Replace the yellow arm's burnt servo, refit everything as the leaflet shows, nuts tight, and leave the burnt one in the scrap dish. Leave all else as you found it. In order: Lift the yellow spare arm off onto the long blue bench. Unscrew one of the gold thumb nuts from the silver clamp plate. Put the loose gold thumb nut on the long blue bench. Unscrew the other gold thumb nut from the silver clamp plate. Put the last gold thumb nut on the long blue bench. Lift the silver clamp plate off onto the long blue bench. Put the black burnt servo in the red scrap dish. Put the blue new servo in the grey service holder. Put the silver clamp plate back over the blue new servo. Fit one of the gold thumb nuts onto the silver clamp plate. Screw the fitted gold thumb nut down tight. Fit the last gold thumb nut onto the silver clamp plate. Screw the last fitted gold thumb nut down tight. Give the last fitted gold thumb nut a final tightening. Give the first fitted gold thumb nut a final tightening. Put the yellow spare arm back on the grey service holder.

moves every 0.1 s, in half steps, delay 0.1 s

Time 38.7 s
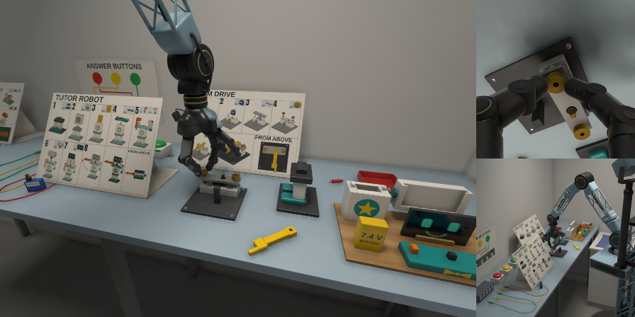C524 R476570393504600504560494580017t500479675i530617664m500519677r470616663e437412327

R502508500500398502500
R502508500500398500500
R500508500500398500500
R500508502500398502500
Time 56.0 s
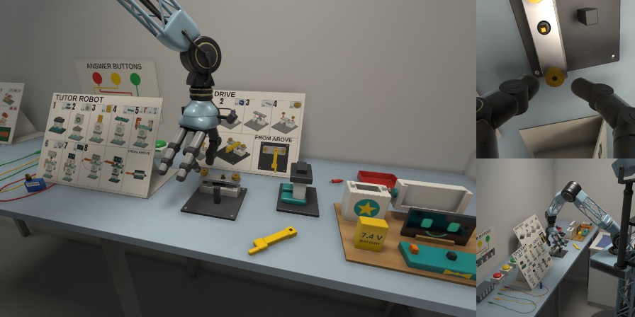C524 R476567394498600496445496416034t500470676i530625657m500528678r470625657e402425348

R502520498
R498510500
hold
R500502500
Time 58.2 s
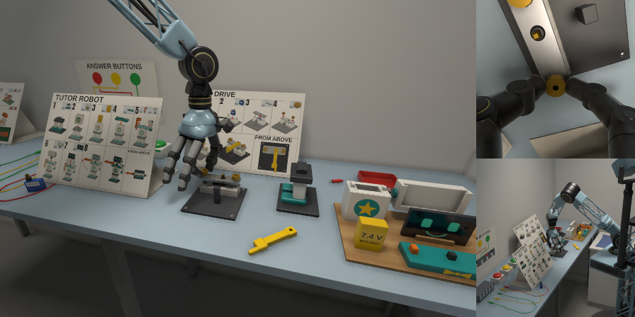C524 R477571393500600499440499420018t500478675i530607670m500520678r470607670e402426350

R500500500500484500500i500492504r500492504
R500500500500446500500
R502498500500414500500i500496502r500495502
R502498500500402500500i500496501r500496502
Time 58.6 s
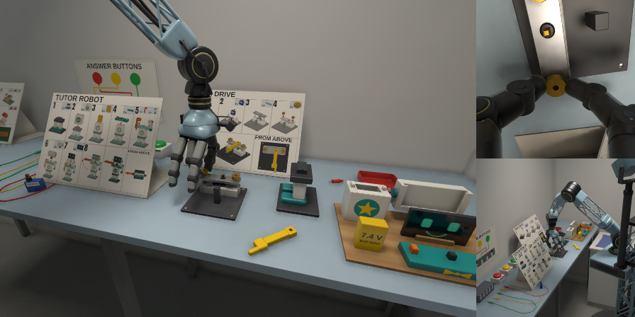C524 R477571393500600499463499407018t500478675i530598675m500520678r470598675e404425348

R500498500500404500500
R500492500500438500500
R500484500502476502500
R500478500
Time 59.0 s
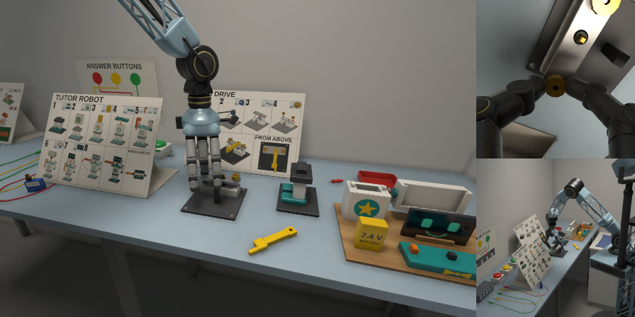C524 R477571393501600499517499401018t500478675i530594676m500520678r470594676e411420344

R500478498
R500476500
R500474500
R500482500
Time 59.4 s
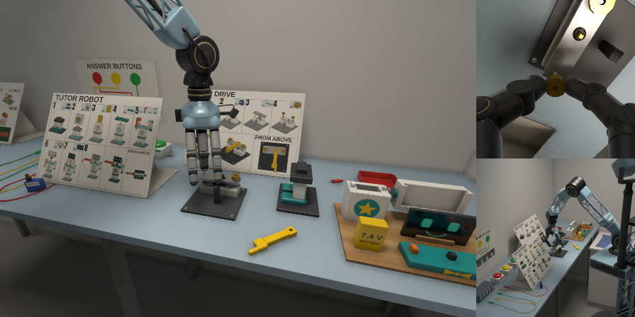C524 R477565394500600500519500402018t500478675i530594676m500520678r470594677e411417341

hold
R500500500
hold
R500498498
R497488490498504500500
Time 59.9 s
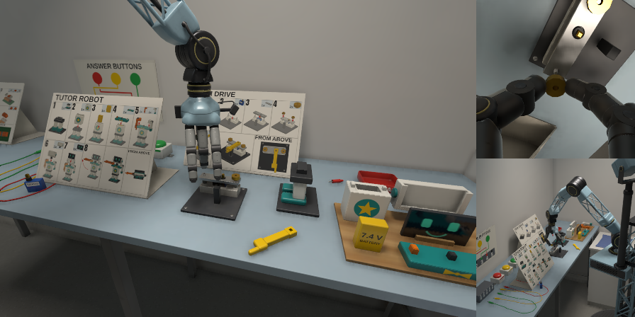C524 R477564394500600500518500402018t500478675i530594676m500520678r470594677e410416340

R493476475498508500500
R487474448498516498500
R480484423498524498500
R474494408496530499500
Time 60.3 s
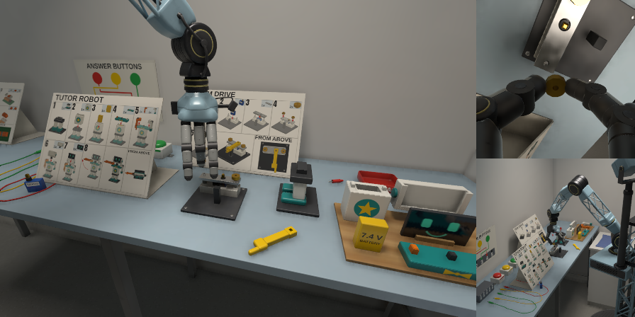C524 R475560388500600499512499401018t500478675i530594676m500520678r470594677e408413336

R473500400494534501500
R473510398494534499500
R473522402494532499500
R480548423496524501500
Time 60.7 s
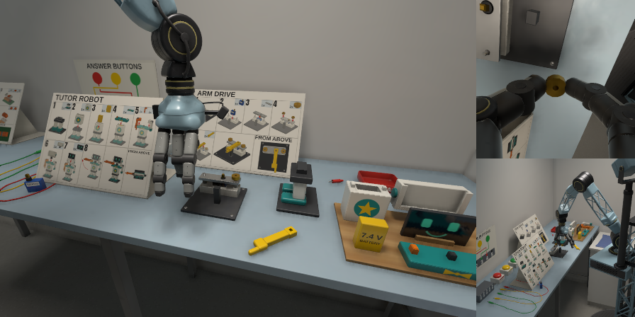C524 R470560367500600496488496401018t500478675i530594676m500520678r470594677e403406327

R489574450496516501500
R495588475496508499500
R497584492498504500500
R498564498
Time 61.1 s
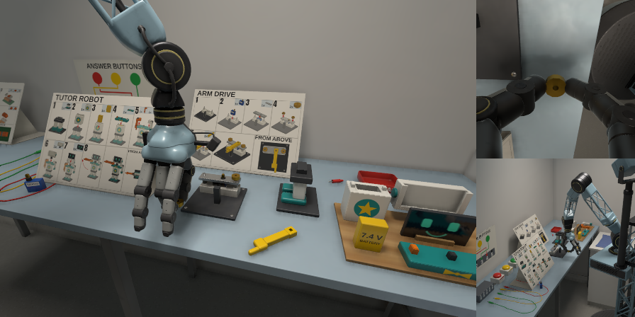C524 R466574355499600494475494403018t500478675i530594676m500520678r470594677e406410332

R502544500
R500526500
R500518500
R500510500
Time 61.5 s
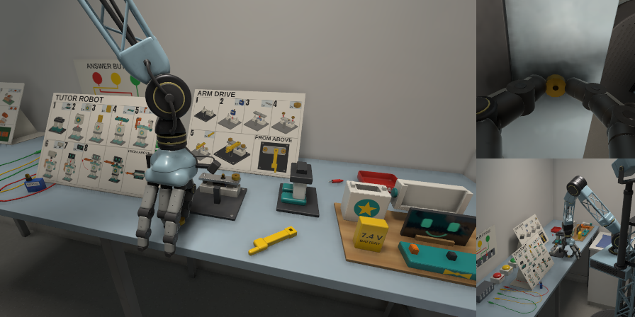C524 R466585355499600493475493404018t500478675i530594676m500520678r470594677e411416339

hold
hold
Rt500506499m500490497
Rt500501500m500499500
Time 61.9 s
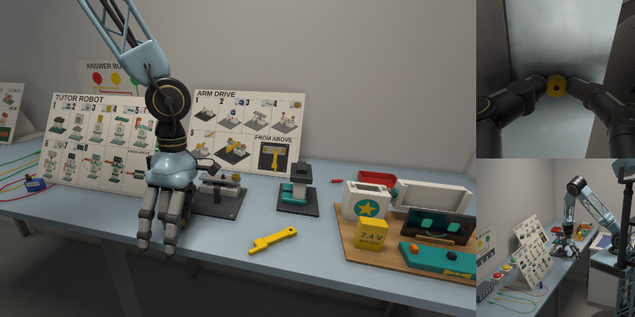C524 R466586355499600494474494403018t500479675i530594676m500520678r470594677e412416339

Rt500499500m500500499
Rm500500499
Rt500498500
Rt500497501m500499500
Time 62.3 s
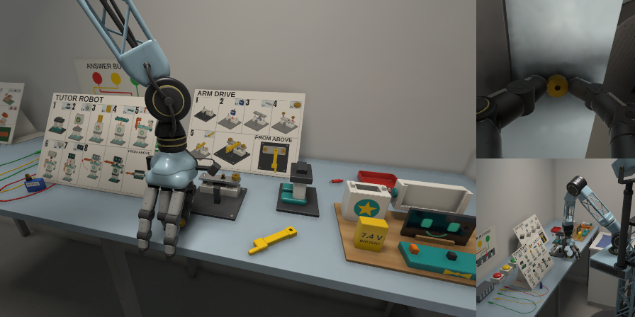C524 R466586355499600494474494403021t500479675i530594676m500523678r470594677e412416339

Rt500493501i500504498m500504500r500504498
Rt500490502i500514493m500506500r500516491
Rt500488502i500522487r500520489
Rt500487503i500520488m500502500r500520488
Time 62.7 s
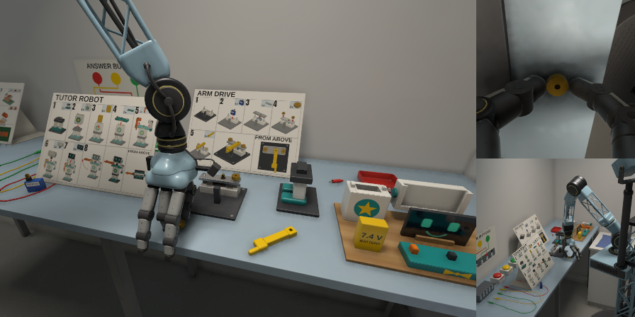C524 R466586355499600494474494403026t500477674i530599674m500526678r470600674e412416339

Rt500487503r500515489
Rt500487503i500508494r500509492
Ri500506495r500506495
Rt500488503i500505496
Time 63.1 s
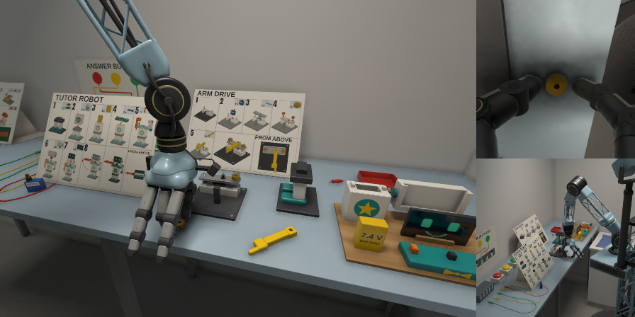C524 R466586355499600494474494403033t500472675i530619662m500529678r470620661e412416339

hold
Rt500489503i500501499
R500496502
R500478502
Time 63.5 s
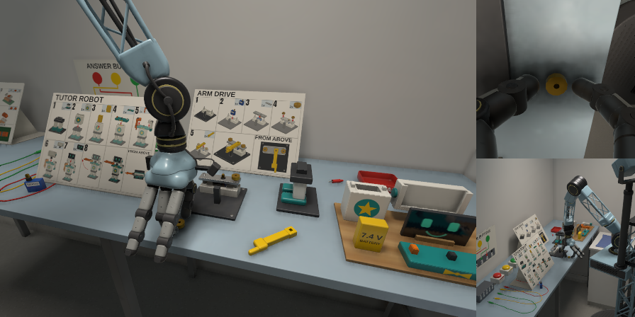C524 R466585355499600494475494403037t500468676i530624657m500529678r470624657e412416339

R500452500t500496501
R500424500t500506499
R507412505500484500500t500508498
R520416519500456500500t500508499
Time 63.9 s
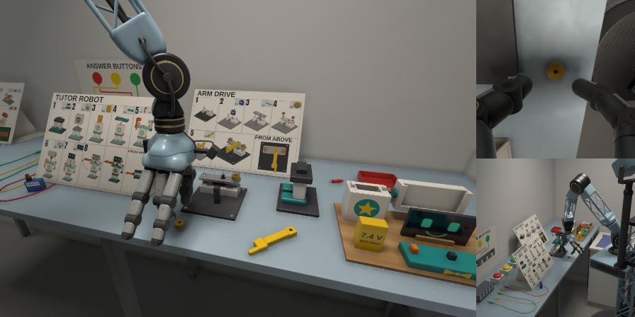C524 R466576355499600494475494403043t500462677i530624657m500529678r470624657e407411333

R534436531500430500500t500505499
R543464542498412500500
R546486547498402500500
R548496547500398500500
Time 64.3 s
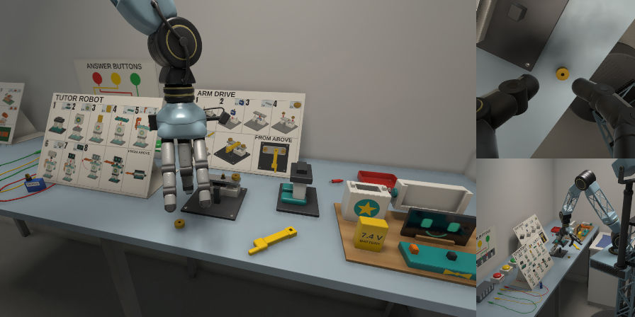C524 R473562362502600494530494405036t500469676i530625657m500529678r470624657e408404325

R548498545502400500500
R547500543502404500500
R543500542500406500500
R543500542500406500500
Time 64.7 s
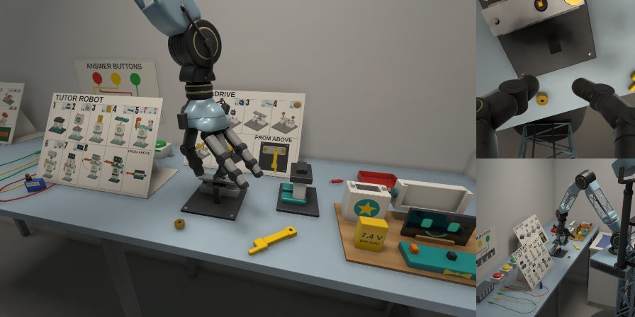C524 R484562372505600497586494450036t500470676i530625657m500529678r470624657e420406325

R545498542502406500500
R547498543502406502500
R545502542502406500500
R543510540502408500500
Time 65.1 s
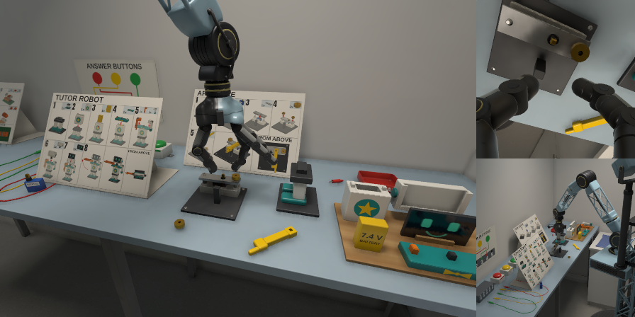C524 R493562381505600500598495518036t500470676i530625657m500529678r470624657e433408324

R540520536502418500500
R525534522500450500500
R509544509502482500500
R498540502
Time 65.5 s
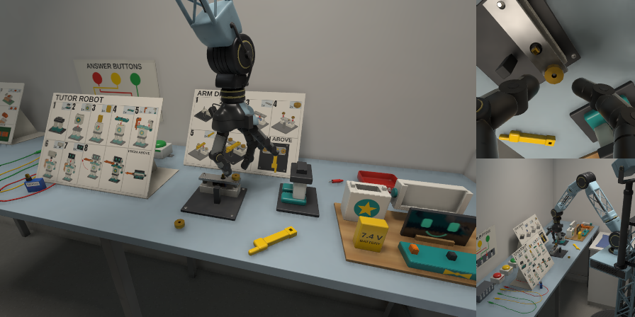C524 R500567387504600502578495562036t500470676i530625657m500529678r470624657e445413324

R500528498
R500514498
R498504500500500500500
hold
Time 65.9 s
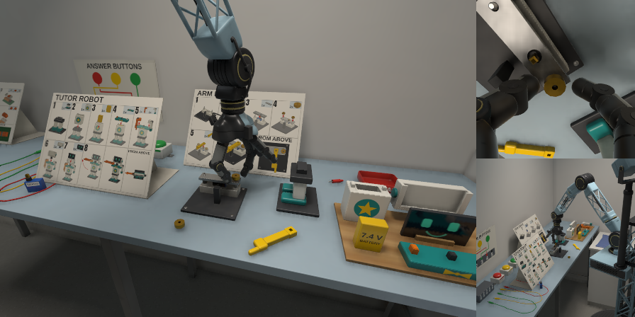C524 R500572387504600503578495562036t500470676i530625657m500529678r470624657e448416327

R500500500
Rt500502500m500497500
Rt500506500m500494500
Rt500509500m500491500
Rt500505500m500494500
Rt500505500m500494500
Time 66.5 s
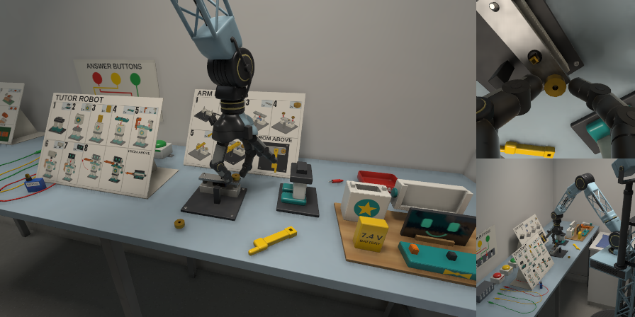C524 R500572387504600503578495562026t500474676i530625657m500523678r470624657e448416327

Rt500507498i500499501m500489496
Rt500520492i500494505m500470486r500497503
Rt500527487i500493506m500460477r500492507
Rt500527487i500492506m500460477r500491507
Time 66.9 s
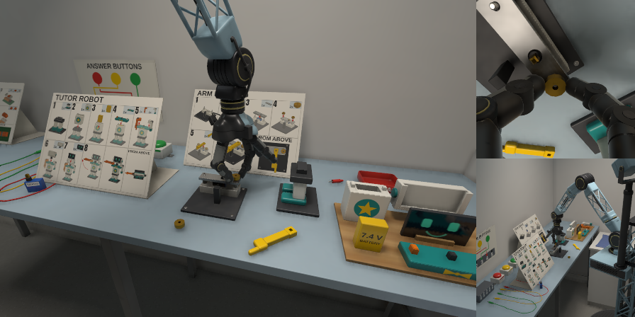C524 R500572387504600503578495562020t500477676i530623658m500520679r470624658e448416327

Rt500528486i500492506m500459476r500491507
Rt500529486i500492506m500457475r500492506
Ri500492505r500492505
R500502500i500492505m500456474r500493505
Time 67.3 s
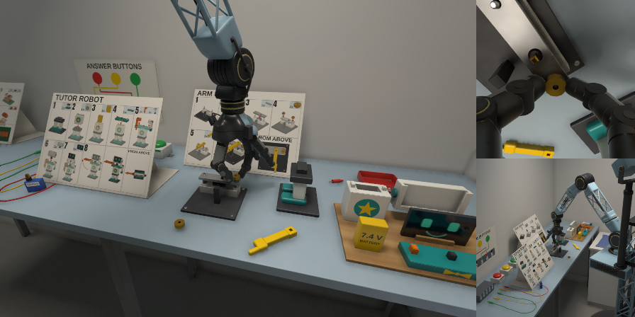C524 R500572387504600503578495563020t500477676i530613666m500520678r470613667e448416327

Ri500492505r500495503
R500504500500494500500i500492505r500495503
R500504500500458500500i500492504r500499501
R500504500500422500500t500529486i500494503r500498501
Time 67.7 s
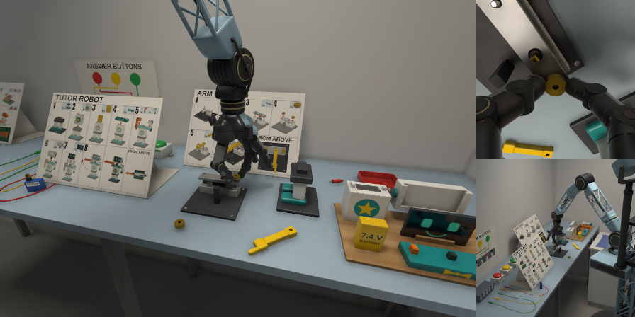C524 R500572387504600503576495565019t500477676i530603672m500520678r470605672e448416326

R500502500500406500500i500495502m500456474r500499500
R500502500500402500500t500529486i500496502m500455473r500500499
R500500500500402502500t500530485m500454472r500498501
R500500500500412502500m500453471r500495502
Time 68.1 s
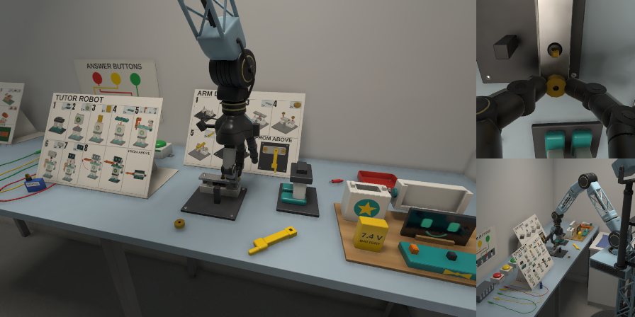C524 R500573387502600505522495597017t500479675i530596676m500519677r470603673e457416320

R500500500500446502500r500494503
Rt500531484
Rm500452470r500496502
hold
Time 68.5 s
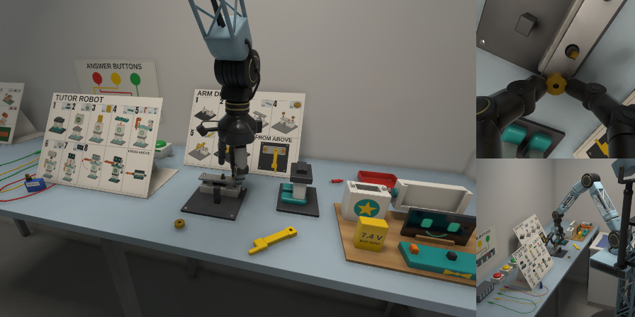C524 R500573387499600505480495598017t500479675i530594677m500520678r470598675e464417315

Rt500522490m500464481r500498501
Rt500506498m500489496r500501499
Rt500499500m500501500r500502499
hold
Rt500499500
